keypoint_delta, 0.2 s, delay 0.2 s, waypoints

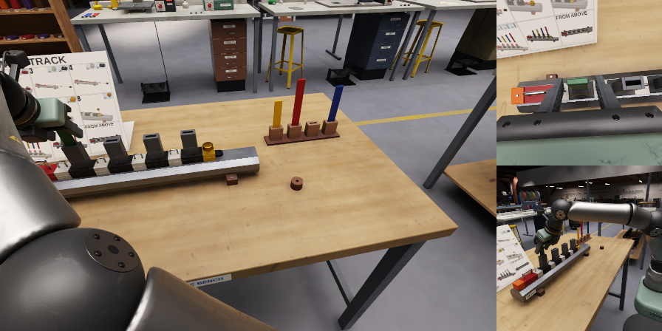R -410 301 455, -12 79 60, 98 0 19, 46. Base. Head -10 41. Camera 1329, 0 66 76, 100 0 0

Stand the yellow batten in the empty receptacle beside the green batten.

R504483487499499499499499501 B500500500 E498500
